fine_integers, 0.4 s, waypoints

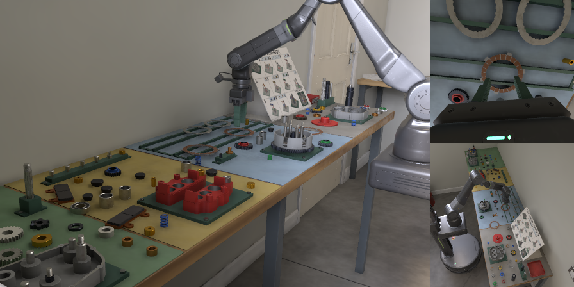R 644 81 901, 0 0 -100, 19 -98 0, 52. Base. Camera -154 1511 1283, 51 -81 -27, -84 -54 3
64406,8059,90079,31238,2997,-37,5169,0,0,0

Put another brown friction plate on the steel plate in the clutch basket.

64406,8059,87079,31231,2997,-61,6969,5,-6,0
